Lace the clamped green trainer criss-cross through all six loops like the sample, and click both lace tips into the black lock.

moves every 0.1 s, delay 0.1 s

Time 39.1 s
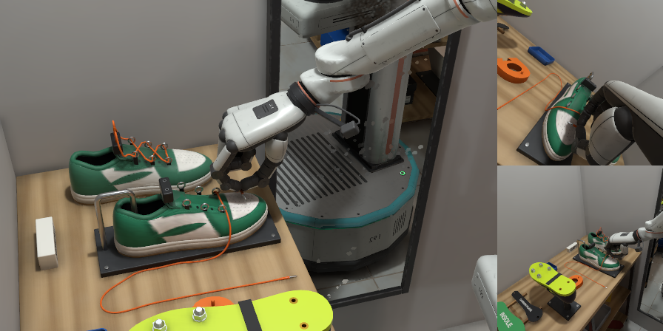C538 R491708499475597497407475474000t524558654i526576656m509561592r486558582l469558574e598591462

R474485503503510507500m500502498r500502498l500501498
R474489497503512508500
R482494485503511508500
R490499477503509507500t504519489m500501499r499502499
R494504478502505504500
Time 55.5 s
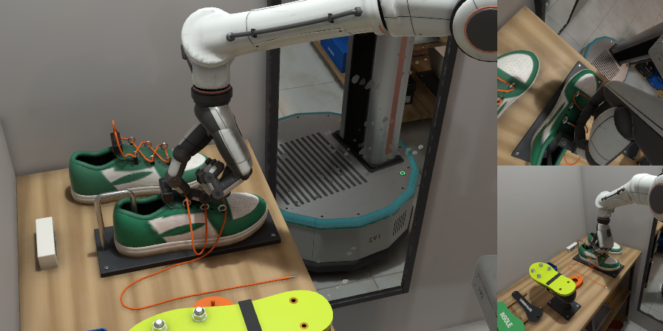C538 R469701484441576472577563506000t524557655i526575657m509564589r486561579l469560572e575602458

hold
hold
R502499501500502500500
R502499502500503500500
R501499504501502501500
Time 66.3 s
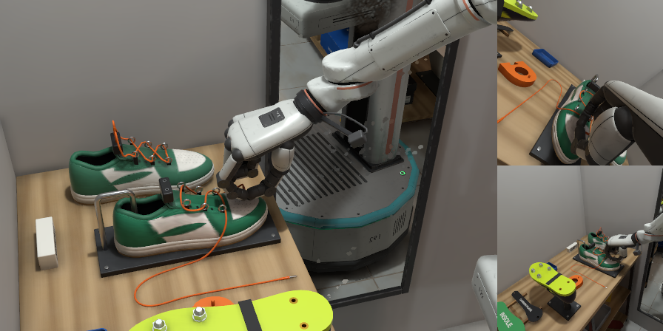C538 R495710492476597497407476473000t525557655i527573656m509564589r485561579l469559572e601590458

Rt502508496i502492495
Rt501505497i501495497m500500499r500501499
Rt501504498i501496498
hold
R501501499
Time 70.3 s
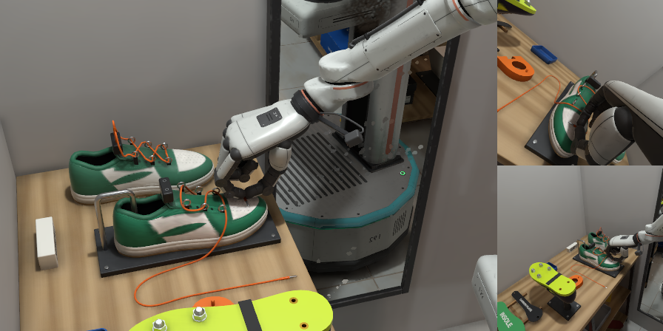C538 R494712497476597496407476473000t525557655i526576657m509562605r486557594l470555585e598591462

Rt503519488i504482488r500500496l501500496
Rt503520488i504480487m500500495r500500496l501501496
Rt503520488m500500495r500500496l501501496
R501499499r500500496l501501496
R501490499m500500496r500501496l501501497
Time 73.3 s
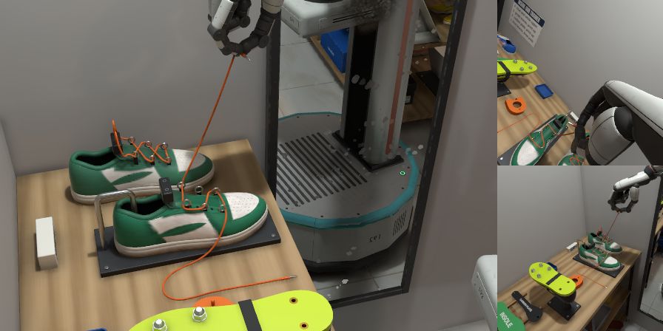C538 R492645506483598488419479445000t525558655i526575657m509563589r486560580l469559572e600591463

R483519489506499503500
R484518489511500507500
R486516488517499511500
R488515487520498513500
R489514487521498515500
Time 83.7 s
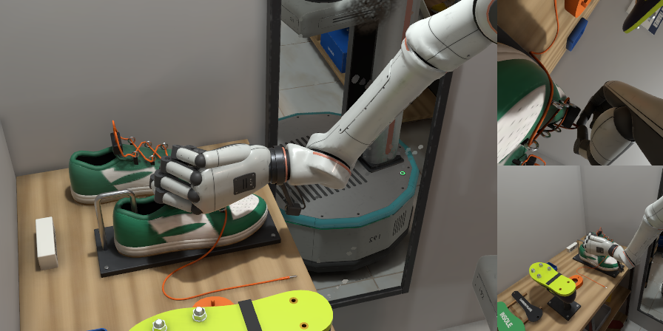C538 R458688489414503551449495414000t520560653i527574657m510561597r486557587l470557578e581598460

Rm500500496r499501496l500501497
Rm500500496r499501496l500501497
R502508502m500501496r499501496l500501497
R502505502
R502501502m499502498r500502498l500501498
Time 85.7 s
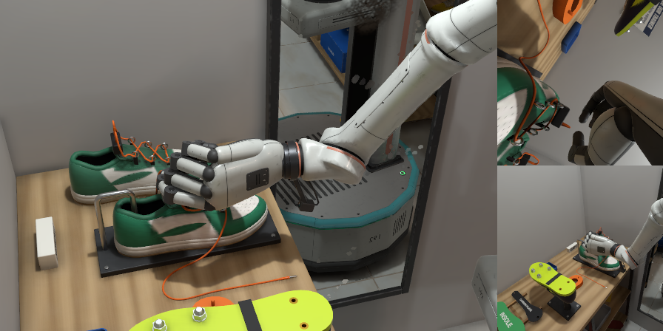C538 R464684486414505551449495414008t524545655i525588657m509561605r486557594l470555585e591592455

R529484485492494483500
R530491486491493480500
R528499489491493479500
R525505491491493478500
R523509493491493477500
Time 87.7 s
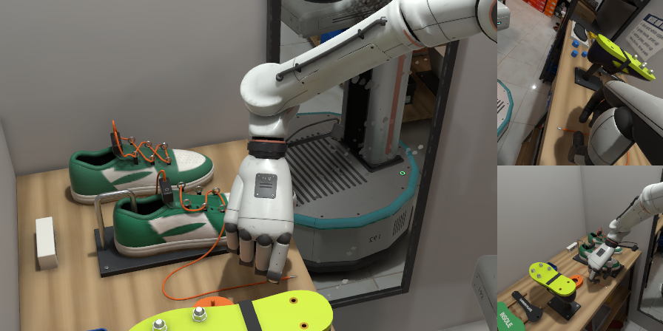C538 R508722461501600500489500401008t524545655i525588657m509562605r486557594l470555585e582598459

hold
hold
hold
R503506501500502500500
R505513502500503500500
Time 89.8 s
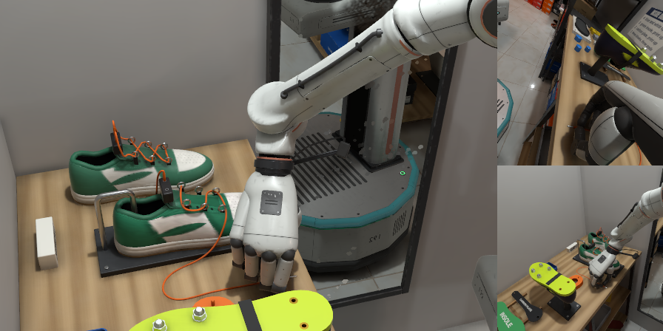C538 R510728461500600500486500401000t524556655i527577657m509561605r486557594l470555585e580599460

Rt501507496i501494496m500500498r500501498l500501498
Rt502513493i502488493m501500495r500500496l501501496
Rt503519490i503483490r500500496
Rm500500495r500500496l501501496
Rm500500496r500500496l501501496
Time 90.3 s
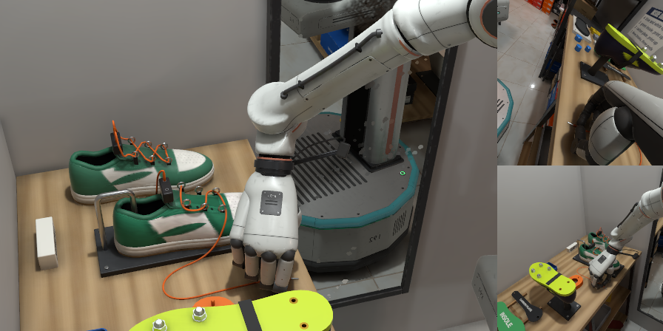C538 R510729461500600500486500401000t524557654i526576656m509562601r486557590l470556581e580599460

Rm500500496r500500496
Rm500500496r500501496l500501497
R501499500m500500496r500501496l500501497
R503488501m500500496r499501496l500501497
R505476503500501500500i504482489m500500496r499501496l500501497
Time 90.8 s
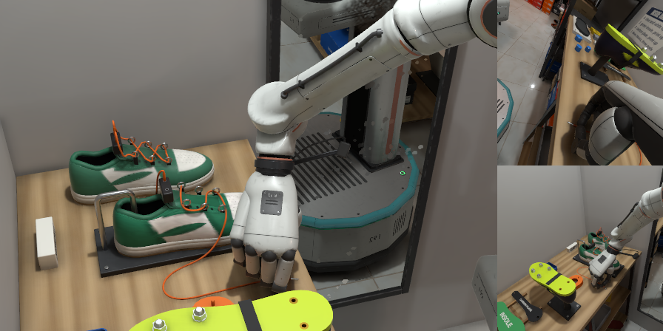C538 R510728461501600500486500401000t524558654i526576656m509562594r486558584l470558575e581598460

R507466510500504501500
R507464516499507501500m500501497r500502498l500501498
R506469522497511501500
R504477525497515502500
R503481526497517502500t503519489m500501499r499502499
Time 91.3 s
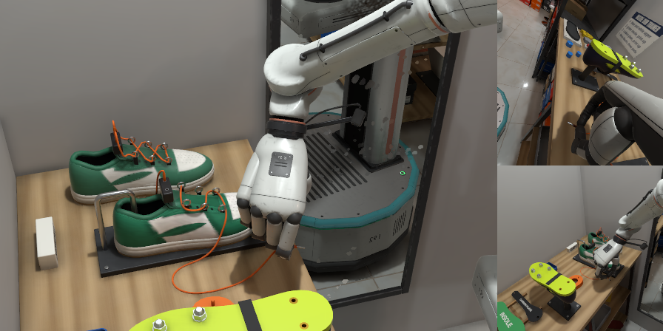C538 R513712469498600498473497404000t524558655i526576656m509563589r486560580l469559572e593592459

R503481523497518502500
R501483521498518503500
R500485520498517504500
R497487519498517504500
R494488518499517503500
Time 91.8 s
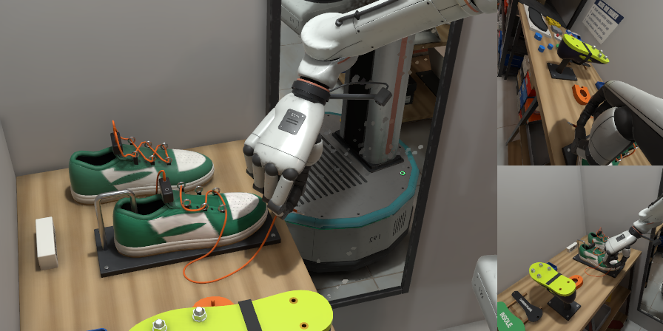C538 R513702481490599495443490419000t524558655i526576656m509564589r485561579l469559572e602589458

R491489517499518503500
R490490516499517504500
R490491515500517504500
R489491514500518504500
R488491514500518505500
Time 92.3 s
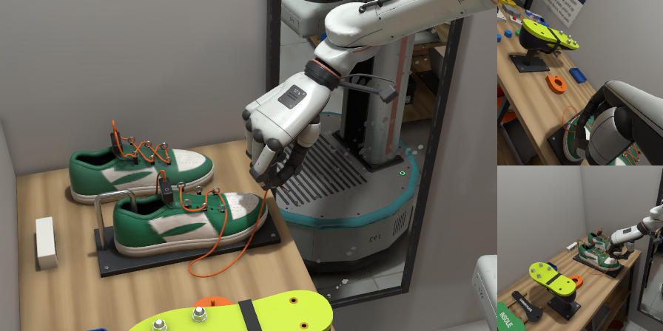C538 R508698489484599496422485440000t524558655i526576656m509564589r485561579l469559572e606588456

R488491515500517505500
R488488515501517504500
R488486515501518504500
R488483514502518505500
R488479514502517505500
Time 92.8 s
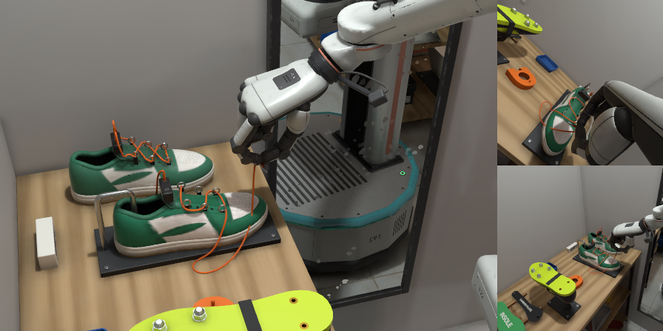C538 R501692498476597502408478469000t524558655i526576656m509564589r485561579l469559572e611586452

R489475514502516504500
R487470515502514503500
R483464518502508502500
R480462521501503501500
R480474521
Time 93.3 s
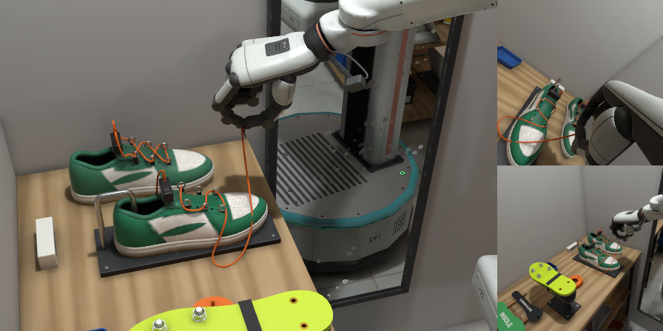C538 R492675509472595512404473494000t524558655i526576656m509564589r485561579l469559572e614585448

R482492518
R489519508
R496542499
R499553494
R500552493
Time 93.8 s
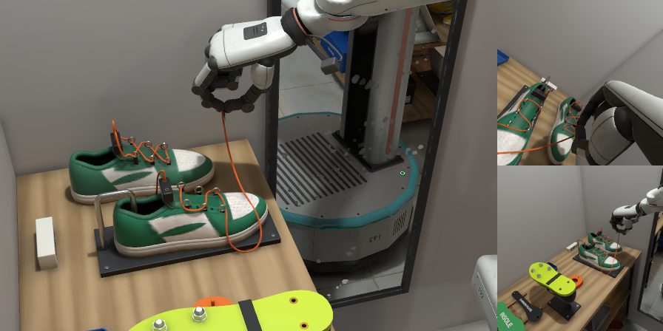C538 R486683515473596511404473494000t524558655i526576656m509564589r485561579l469559572e605588455

R502548485
R503541476
R503526467
R503515462
R500510468
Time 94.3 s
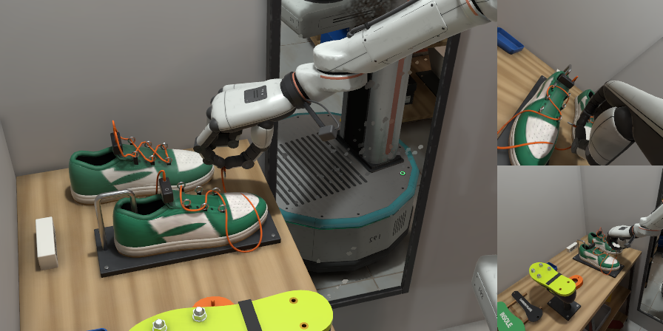C538 R485704503472595512404472494000t524558655i526576656m509564589r485561579l469559572e602588454

R497510478
R497507489
hold
R500499500
hold
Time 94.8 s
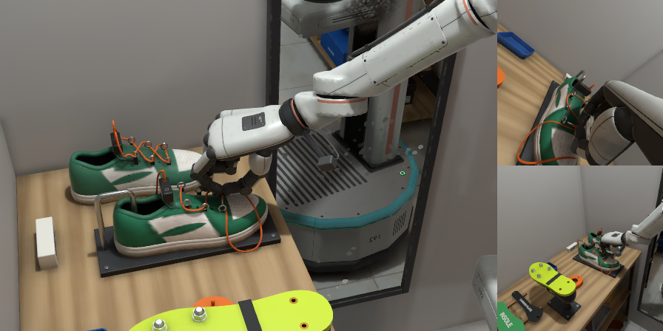C538 R484707495472595512404472494000t524558655i526576656m509564589r485561579l469559572e601589453

hold
R501500495499499500500
R501500490
R501501489497499499500
R501501491494499499500
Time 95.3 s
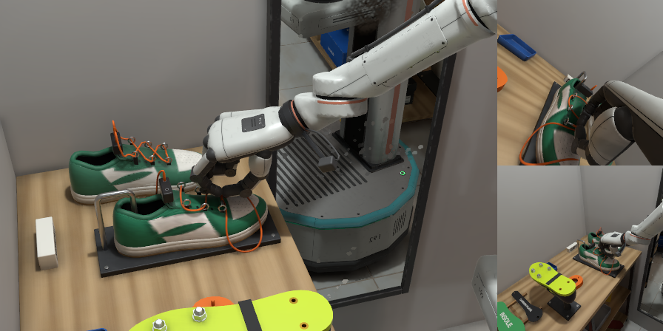C538 R484708492472595511404472493000t524558655i526576656m509564589r485561579l469559572e601589453

R502502494491499499500
R502502495490500500500
R502502497493500500500
hold
hold
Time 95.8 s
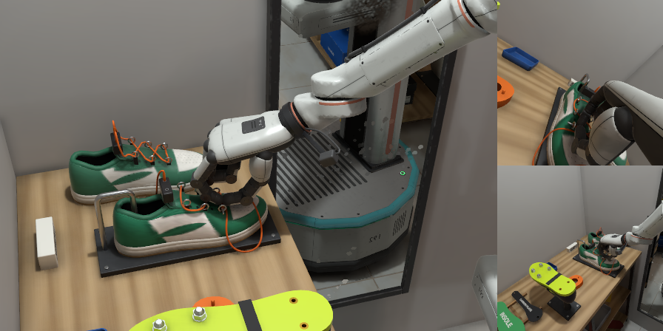C538 R485709489473596497404473496000t524558655i526576656m509564589r485561579l469559572e599589455

hold
Rt503517490i503484490m500500502r500500501l500500501
Rt502507495i502494495m500501505r500497504l501499502
Rt500495499i499505499m500497511r500499507l501497506
Rt499491500i498509500m500499510r500498508l501497510
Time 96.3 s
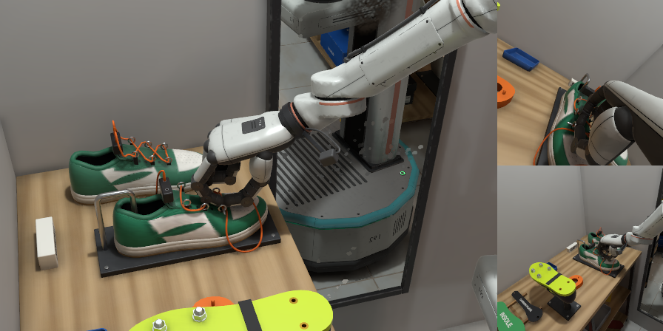C538 R484709489473596497404473496000t525557654i527576655m509563594r486559583l469558575e599589455

Rt500490501i498510501m499500509r500499506
Rt500494501i499506501r500500503l501499505
Ri499501500m500500503r500500503l501500502
Rm500500502r500500503l501500502
R501495500t500501500i500499500m500499502r500500503
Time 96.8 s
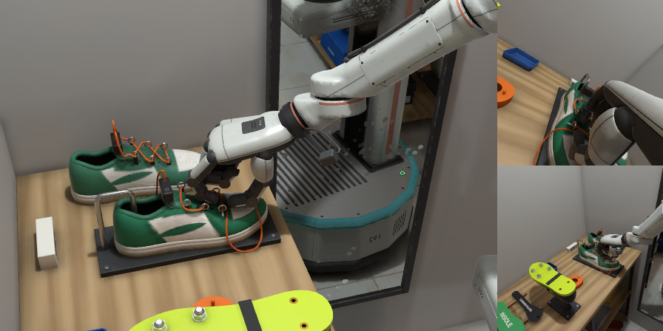C538 R484709489473596497404473496005t524548654i525585656m509562604r486558591l470556584e599589455

R501487501m500499502r500499502
R502486501r500499502
R502492501m500500501
hold
hold
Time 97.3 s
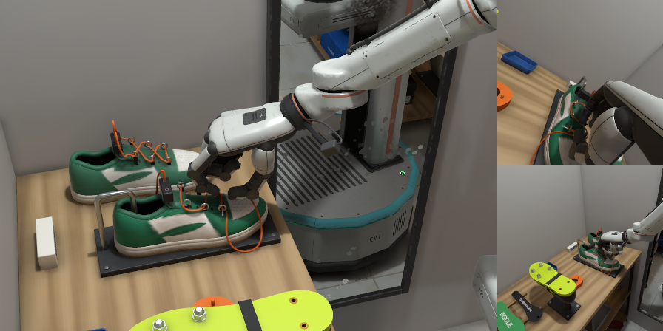C538 R485705489473596497404473496003t524549654i526585657m509562605r486557594l470556585e601588454

R500500499
hold
hold
R503499493506498502500
R505498486511497504500
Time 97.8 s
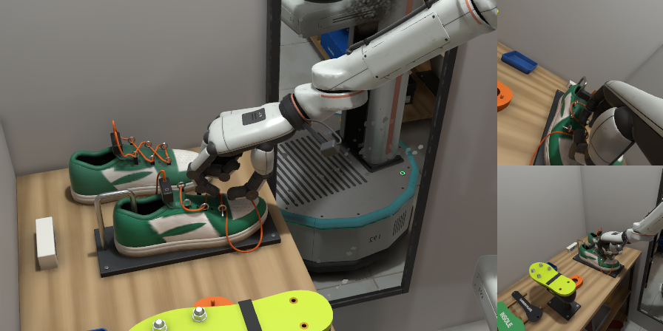C538 R485705489472596500404472494003t524549654i526585657m509562605r486557594l470556585e602588453

R506499483514496505500
R505501486514496506500
R503507489513496505500
R500512493511497504500
R498514498507498503500
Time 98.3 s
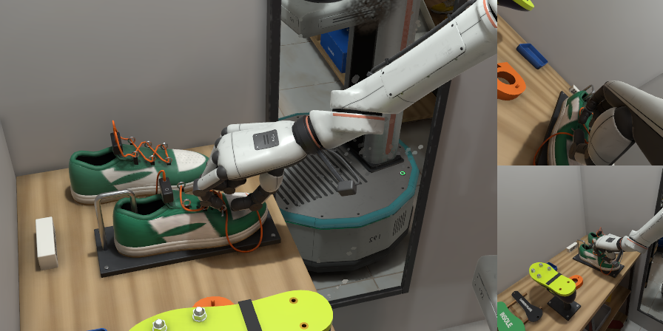C538 R486707483463590521408466481003t524549654i526585657m509562605r486557594l470556585e605587448

R497513501
R498507501
hold
R501499500
hold
hold
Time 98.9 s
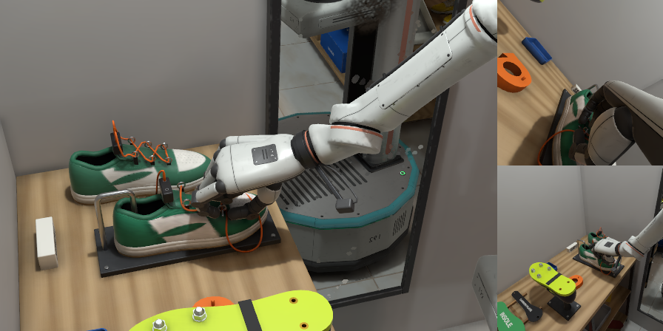C538 R484711483461589523408466479003t524549654i526585657m509562605r486557594l470556585e602588450

R500499500
R499498501t500502500i500497500
Rt500504500i500495500
Rt500504500
Rt500504500i501495500
Rt500503500i501495500
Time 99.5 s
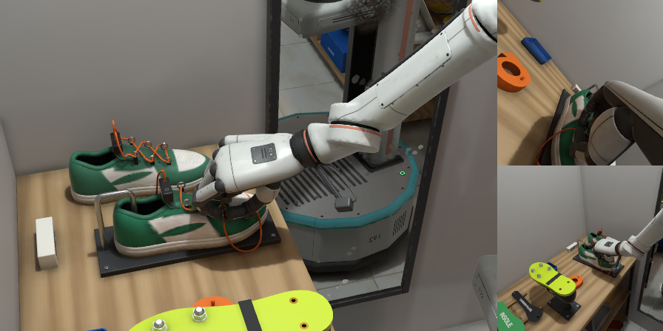C538 R484710484461589523408466479000t525553655i526581657m509562605r486557594l470556585e602588450

Rt500503500i501495500
Rt500503500i500495500
Rt499504500i500495499
R501499499499500500500t499504500i500495499
R502498496495498499500t500505500i501495499
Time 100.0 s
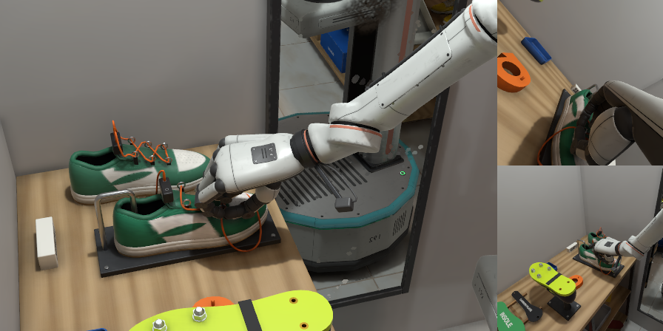C538 R484710483461589523408466479000t524557655i526574657m509562605r486557594l470556585e602588450

R503498492490496498500t500502499i500498499
R504499490488496497500t501506496i501493496m500500497r500500497l500500498
R506497489488496497500t501510493i502489493m500499495r500500496l501500496
R512489482492497498500t502512493i503488493r500500496
R517480477497498499500m500500495r500500496l501501496
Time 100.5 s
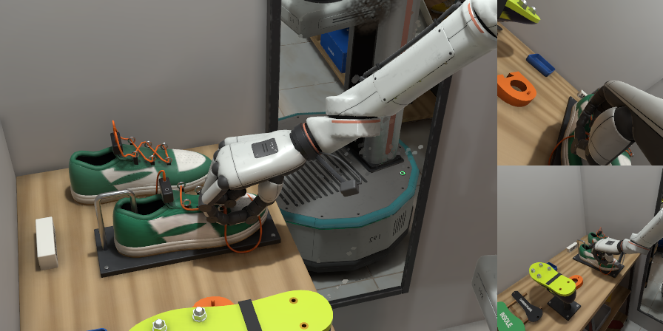C538 R487708476464593503408466479000t524557655i527573657m509561601r486557590l470556581e604587450

R518472478499495498500m500500495r500500496l501501496
R517467484500491496500r500501496
R517465488500488495500m500500496r500501496l500501497
R517465488500485493500t503509495i496493495m500500496r500501496l500501497
R519468489501483492500t504506497i496496497m500501496l500501497
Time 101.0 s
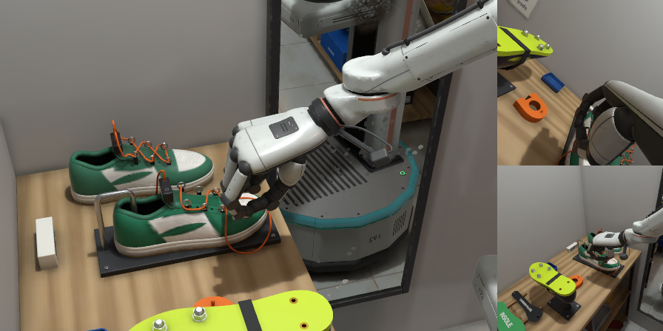C538 R497692466471596497411472463000t521558655i531572657m509561594r486558584l470558576e619584442

R522473492501483492500t505504498i497497498m500502499r499502499l500500499
R526478495501482492500i500497498m500501503r499501502l500499502
R529484498502482492500
R531489500503483492500m500500504r500500503l501499503
R533493500503483492500r500500502
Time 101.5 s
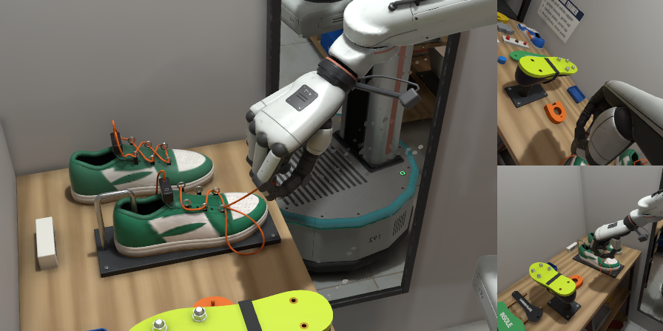C538 R513681463485599495425486436000t525557655i527574657m509562596r486559585l469557577e623584440

R524504499503482492500t502506497i501495497
R504523498504482492500t502507497i501494497m499500500r500500499l501500500
R486540497504484493500m500500499l500500499
R478548497503487494500t502508496i501493496m500500498r500501498l500501498
R477549498502492497500
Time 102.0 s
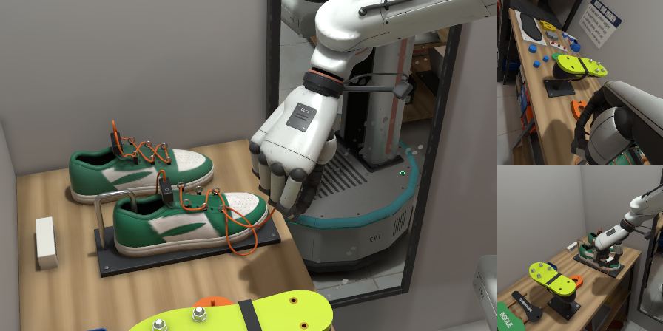C538 R514695462500600499446499416000t525557655i527574657m509562596r486559585l469557577e608586448

R477549498501496499500t502509495i501492495m500500498r500501498l501501498
R479546499500499501500
R481543501t502510495i502491495m500501498r500501498l501500498
R484537503
R488530503t502511494i502490494m500501497r499501498l500501498
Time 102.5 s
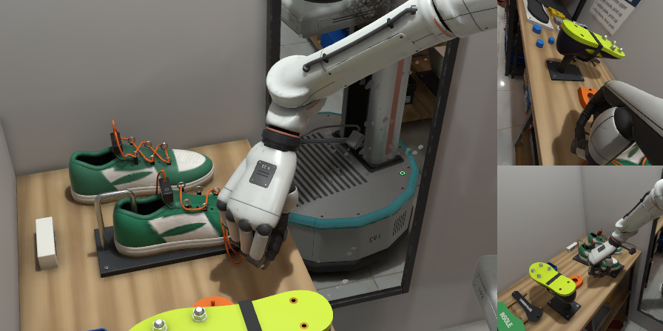C538 R503720463502600500449500414000t525557655i527574657m509563593r486560583l470558575e588594457

R492519503
R497508501t502512493i502489493m500500497r499501498
hold
hold
hold
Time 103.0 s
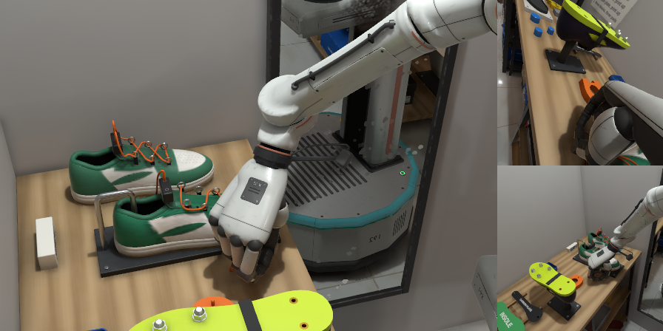C538 R501725463500600500449500414000t525557655i527574657m509563590r485561581l469559573e584596459

R500502500
R500505501
R500507501m500501499r500501498l500500499
R500506500t502509495i502492495r500501499
Rt501503499i501497499m500499500r500500499
